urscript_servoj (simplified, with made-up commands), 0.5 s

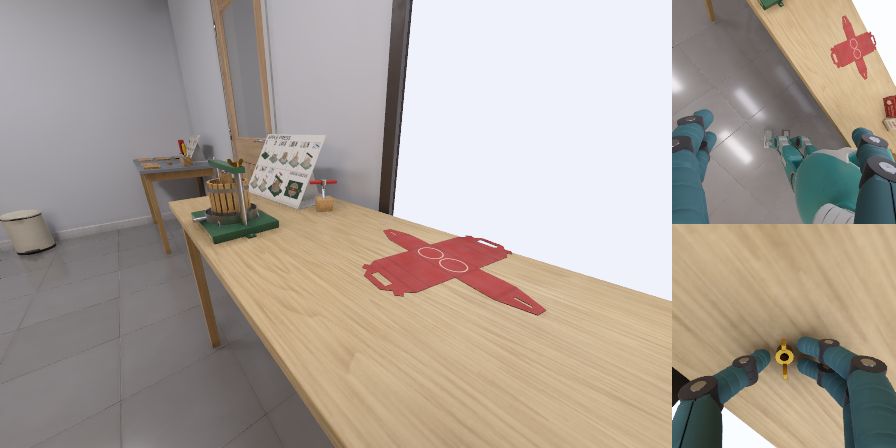R joints 51 98 -95 62 133 -51 -139, 262 -732 16, 1 0 -100, -16 99 -1, 25, tips 0 -22 145, 12 20 146, -12 20 146. L joints 90 133 -45 109 -40 95 -68, 250 414 485, 37 -30 -88, 3 -94 33, 126, tips 0 75 145, 12 -74 147, -12 -74 147. Torso joints 483. Base. Head 4 21. Camera 201 7 278, 93 7 -36, 8 -100 0
right: servoj([0.8825, 1.7177, -1.6528, 1.0852, 2.3126, -0.8983, -2.4274])
right: rq_move(205)
right: set_thumb([0.000, -0.022, 0.145])
right: set_index([0.012, 0.020, 0.146])
right: set_middle([-0.012, 0.020, 0.146])
left: servoj([1.5623, 2.3287, -0.7880, 1.9025, -0.6941, 1.6651, -1.1830])
left: rq_move(0)
left: set_thumb([0.000, 0.075, 0.145])
left: set_index([0.012, -0.074, 0.147])
left: set_middle([-0.012, -0.074, 0.147])
set_torso([0.483])
set_base([0.000, 0.000, 0.0000])
set_head([0.0755, 0.3677])

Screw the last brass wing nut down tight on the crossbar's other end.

right: servoj([0.8812, 1.7166, -1.6531, 1.0850, 2.3126, -0.8965, -2.4274])
right: rq_move(225)
right: set_thumb([0.000, -0.016, 0.145])
right: set_index([0.012, 0.016, 0.146])
right: set_middle([-0.012, 0.016, 0.146])
left: servoj([1.5623, 2.3285, -0.7869, 1.9026, -0.6941, 1.6654, -1.1823])
